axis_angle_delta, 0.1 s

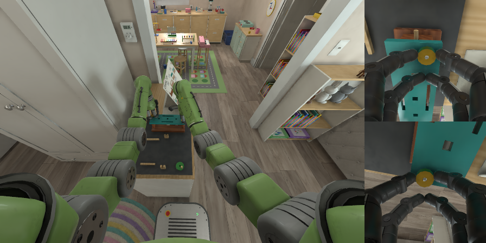R 640 -11 121, 1 -7 -100, 97 24 0, 22, tips 17 -19 146, 18 19 146, -18 6 146, -18 -9 146. L 673 197 121, 0 -7 -100, 100 1 0, 22, tips 20 21 146, 18 -17 145, -18 -7 146, -18 8 145. Base. Camera 123 -8 752, 62 2 -79, 2 -100 -1

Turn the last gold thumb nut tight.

right position: 0.0 0.0 0.0; gripper: 3.8; thumb: 0.1 -1.0 0.0; index: 0.0 0.9 0.0; middle: 0.0 1.6 0.0; ring: 0.0 -1.5 0.0
left position: 0.0 0.0 0.0; rotation: 0.10 0.34 0.94 0.2; gripper: 3.7; thumb: -0.1 0.9 0.1; index: 0.0 -1.0 0.1; middle: 0.0 -1.6 0.1; ring: 0.0 1.5 0.1
base: 0.0 0.0 0.0
